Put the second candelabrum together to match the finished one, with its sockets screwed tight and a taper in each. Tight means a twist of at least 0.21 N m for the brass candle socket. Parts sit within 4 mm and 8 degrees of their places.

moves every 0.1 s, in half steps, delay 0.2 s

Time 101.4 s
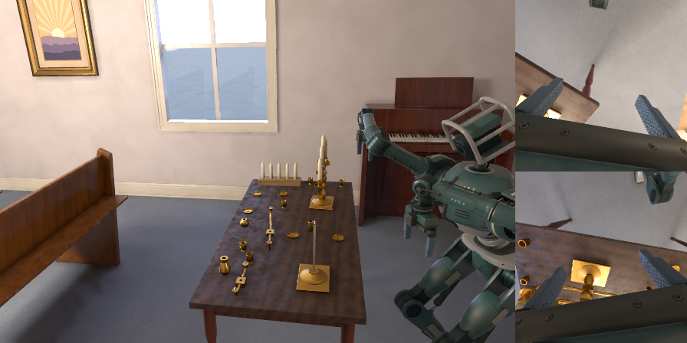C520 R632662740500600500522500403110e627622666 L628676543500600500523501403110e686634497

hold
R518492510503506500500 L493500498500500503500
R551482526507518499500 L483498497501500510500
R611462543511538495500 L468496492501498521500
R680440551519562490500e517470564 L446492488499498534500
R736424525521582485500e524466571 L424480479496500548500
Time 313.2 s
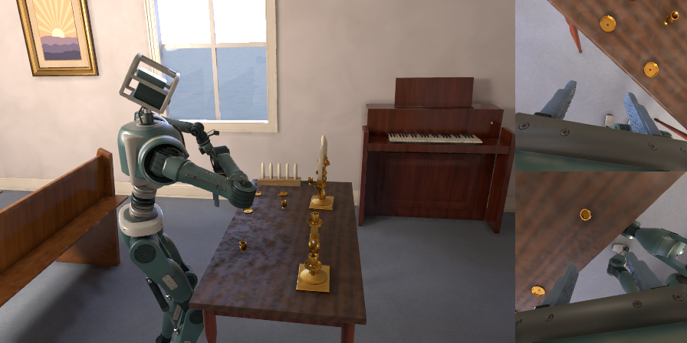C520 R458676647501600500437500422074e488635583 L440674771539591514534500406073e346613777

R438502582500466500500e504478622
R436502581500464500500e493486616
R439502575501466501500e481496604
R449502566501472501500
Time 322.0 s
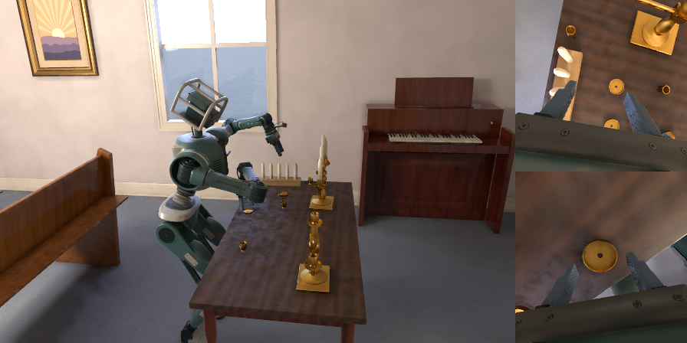C520 R481725734500600500436500423074e495672661 L531675807541591492482500402073e454647858

R504526499
R501524499
R501514499
hold
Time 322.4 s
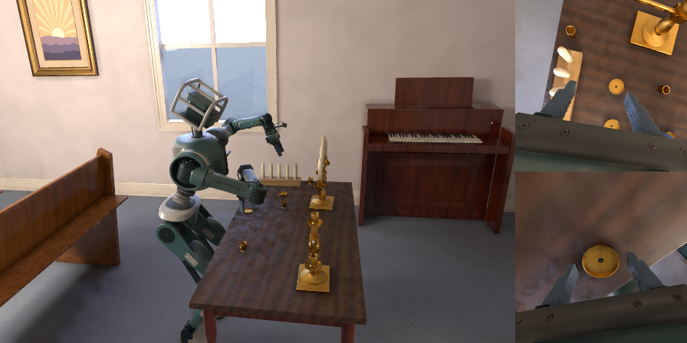C520 R482729734500600500436500423074e494674660 L531675807541591492482500402073e454647858

hold
hold
R500500500500500500460
R500500500500500500460
R500500500500500500460
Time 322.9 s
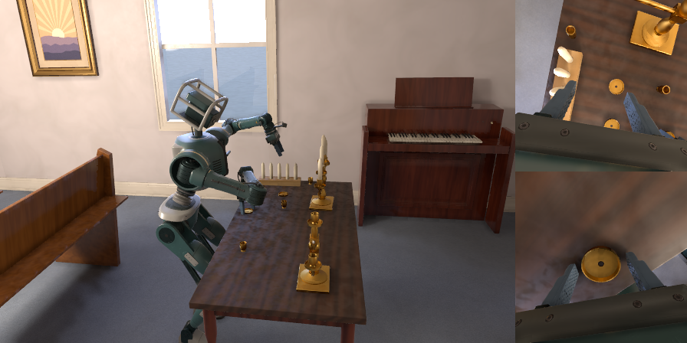C520 R482731733500600500436500423068e494675660 L531675807541591492482500402073e454647858

R500500500500500500460
R500500500500500500490
R500500500500500500490
R500500500500500500490
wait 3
R501494499
R504482493
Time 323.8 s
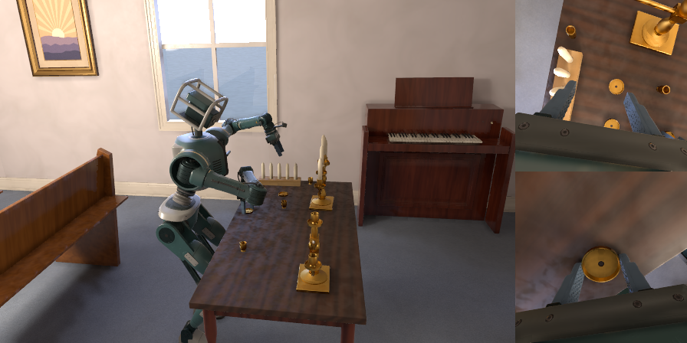C520 R482731733500600500436500423054e494675660 L531675807541591492482500402073e454647858

R515472475
R533466448
R546466427
R551464417
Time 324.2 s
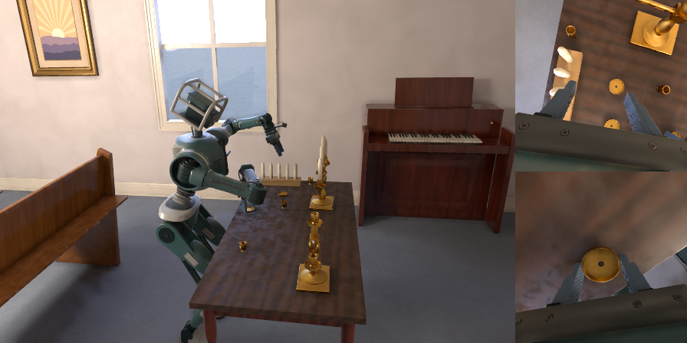C520 R487724725500600500436500423054e494671653 L531675807541591492482500402073e454647858

R554462415
R555462416497500500500
R555464416
R554464415
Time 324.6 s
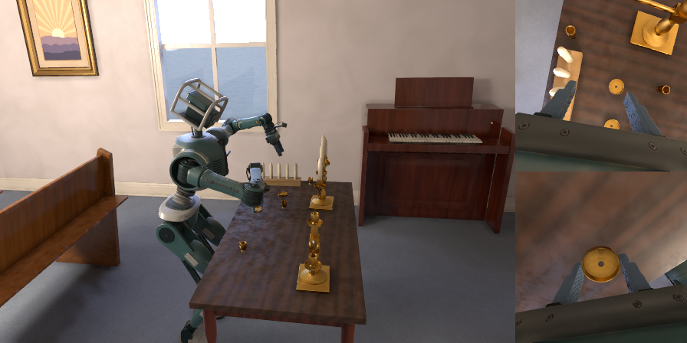C520 R497717709500600500436500423054e489664635 L531675807541591492482500402073e454647858

R555462413
R555462413
R555462413
R554462415
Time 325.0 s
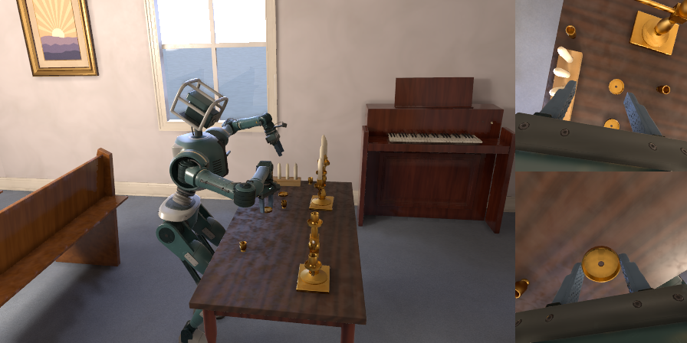C520 R511708687500600500436500423054e482658621 L531675807541591492482500402073e454647858

R555462416499502501500
R555462416
R555462416500500500500
R555462413
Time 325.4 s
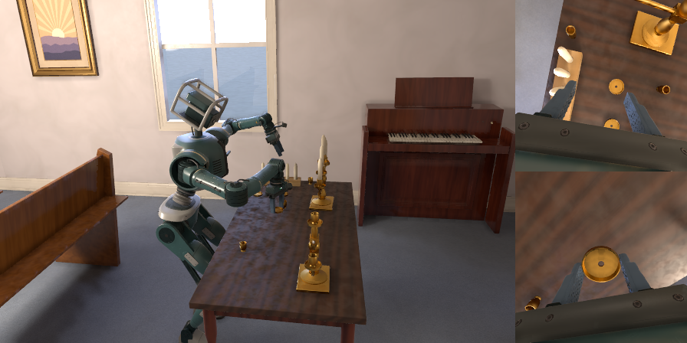C520 R521700671500600500435500424054e475653613 L531675807541591492482500402073e454647858

R555462413
R554462415
R555462416
R555462416
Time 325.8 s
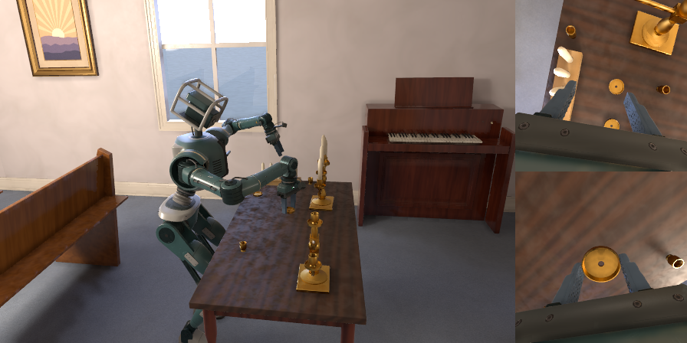C520 R535691649500600500436500424054e472649610 L531675807541591492482500402073e454647858

R552464419
R546468427
R539474443
R532480455
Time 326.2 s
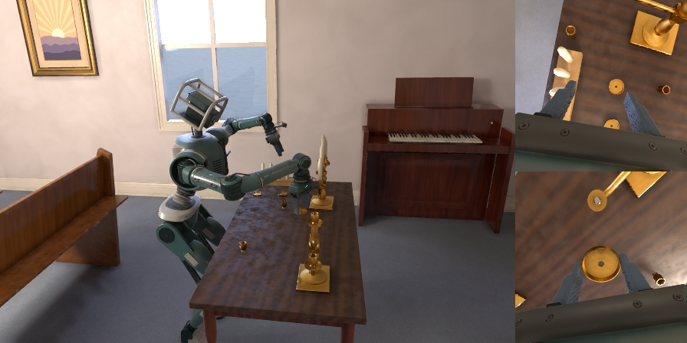C520 R544684633500600500436500424054e474645612 L531675807541591492482500402073e454647858

R520486472
R507494487
hold
hold
